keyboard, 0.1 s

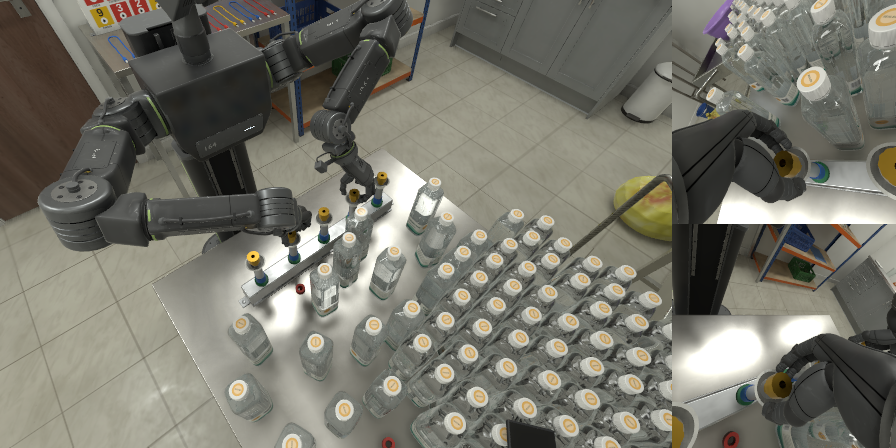R -90 654 421, -4 99 -15, 25 15 96, 36, tips 13 15 104, 20 63 105, 5 63 105, -8 34 55, -18 32 50. L 62 655 548, -15 99 3, -96 -16 25, 35, tips 13 -15 105, 20 -64 105, 5 -63 106, -9 -34 55, -18 -33 50. Base. Camera 823, 2 82 57, 100 -3 0

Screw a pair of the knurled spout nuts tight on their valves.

R> f1 w1 q1 x9 L> w1 q12 x10
